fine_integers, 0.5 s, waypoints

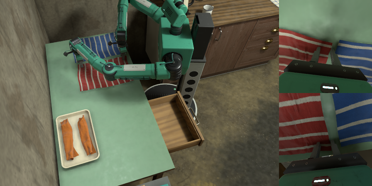R 423 -102 818, 0 1 -100, 29 -96 -1, 36. L 740 -10 817, -2 1 -100, 30 -96 -1, 36. Base. Camera 298 1247 2139, -1 -60 -80, -100 -1 2
42340,-10209,81760,-30949,-4534,38,3601,73991,-981,81720,-30936,-4680,238,3604,0,0,0

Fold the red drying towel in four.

42253,-10045,80983,-30947,-4538,27,2827,73917,-862,80968,-30951,-4682,175,2411,2,-2,4
